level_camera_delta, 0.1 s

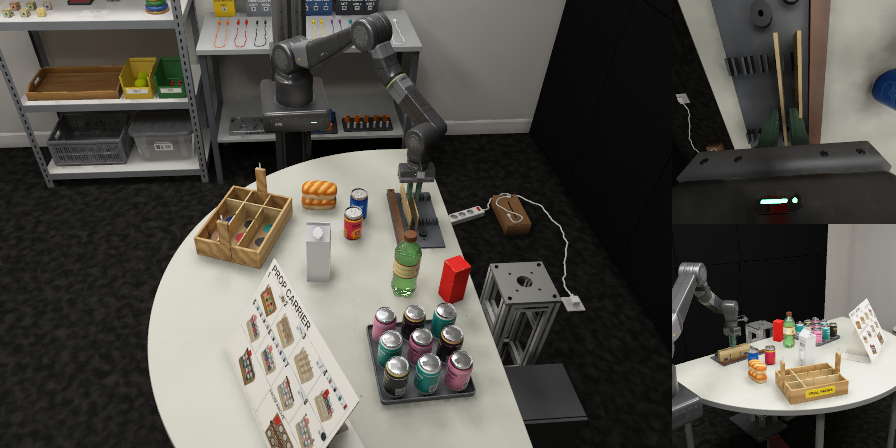R 272 1112 1435, 0 100 0, -100 0 -7, 14. Base. Camera 1184, 1 65 76, 100 -2 0

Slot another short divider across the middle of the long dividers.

R500510500500500500486 B500500500
